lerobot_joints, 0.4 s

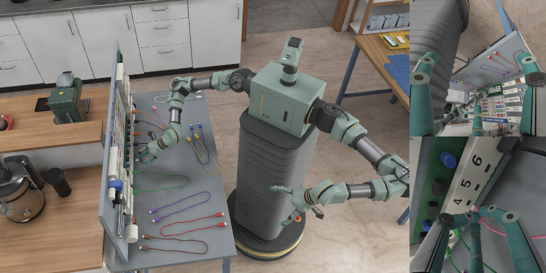R joints 21 67 -51 107 30 -86 -55, 475 -545 94, 55 -56 -62, -42 45 -79, 5, tips 0 -4 141, 13 3 145, -14 3 145. L joints 95 71 -96 122 -88 76 52, 383 230 286, -2 -53 -85, 88 39 -27, 142, tips 0 82 147, 71 -41 147, -71 -41 147. Torso joints 481. Base. Camera 1120 437 1491, -51 -43 -74, -61 79 -4
{"right_j1.pos": 21.4, "right_j2.pos": 67.2, "right_j3.pos": -50.9, "right_j4.pos": 107.3, "right_j5.pos": 30.4, "right_j6.pos": -86.2, "right_j7.pos": -54.6, "right_grip.pos": 4, "right_thumb_x.pos": 0.0, "right_thumb_y.pos": -4.2, "right_thumb_z.pos": 140.9, "right_index_x.pos": 13.4, "right_index_y.pos": 2.7, "right_index_z.pos": 144.7, "right_middle_x.pos": -13.7, "right_middle_y.pos": 3.1, "right_middle_z.pos": 144.5, "left_j1.pos": 95.0, "left_j2.pos": 71.1, "left_j3.pos": -95.9, "left_j4.pos": 122.2, "left_j5.pos": -88.1, "left_j6.pos": 76.4, "left_j7.pos": 51.9, "left_grip.pos": 100, "left_thumb_x.pos": 0.0, "left_thumb_y.pos": 82.0, "left_thumb_z.pos": 146.6, "left_index_x.pos": 71.1, "left_index_y.pos": -41.0, "left_index_z.pos": 146.5, "left_middle_x.pos": -71.1, "left_middle_y.pos": -41.0, "left_middle_z.pos": 146.5, "t1.pos": 481.3, "forward.pos": 0.0, "left.pos": 0.0, "turn_left.pos": 0.0}

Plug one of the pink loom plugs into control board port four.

{"right_j1.pos": 22.1, "right_j2.pos": 67.0, "right_j3.pos": -51.0, "right_j4.pos": 106.5, "right_j5.pos": 31.1, "right_j6.pos": -86.0, "right_j7.pos": -55.6, "right_grip.pos": 11, "right_thumb_x.pos": 0.0, "right_thumb_y.pos": -0.2, "right_thumb_z.pos": 138.8, "right_index_x.pos": -22.6, "right_index_y.pos": -6.3, "right_index_z.pos": 115.7, "right_middle_x.pos": 22.4, "right_middle_y.pos": -6.9, "right_middle_z.pos": 115.5, "left_j1.pos": 95.0, "left_j2.pos": 71.1, "left_j3.pos": -95.9, "left_j4.pos": 122.2, "left_j5.pos": -88.1, "left_j6.pos": 76.4, "left_j7.pos": 51.9, "left_grip.pos": 100, "left_thumb_x.pos": 0.0, "left_thumb_y.pos": 82.0, "left_thumb_z.pos": 146.6, "left_index_x.pos": 71.1, "left_index_y.pos": -41.1, "left_index_z.pos": 146.5, "left_middle_x.pos": -71.1, "left_middle_y.pos": -41.0, "left_middle_z.pos": 146.5, "t1.pos": 481.3, "forward.pos": 0.0, "left.pos": 0.0, "turn_left.pos": 0.0}
